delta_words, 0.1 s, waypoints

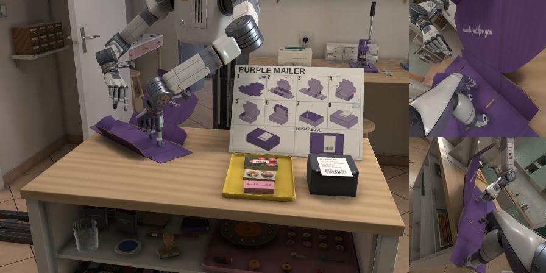R -339 469 1631, -4 97 -23, 57 -17 -81, 61, tips 15 -5 124, 15 99 126, 6 44 75, -10 40 66, -22 39 60. L -180 524 1408, 0 100 -1, 44 0 -90, 43, tips 15 -8 124, 16 -90 125, 6 -43 73, -10 -41 64, -21 -39 59. Base. Camera 541, 0 34 94, 100 1 0

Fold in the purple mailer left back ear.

R right 7 down 10 away 47 tipaway 2 tipleft 8 open 1t499499500i500500500m500500500r500500500l500500500 L right 3 down 13 near 3 tipnear 1 tipright 1 open 5t500505500i499500500m500500500r500500499l500500500 B500500500
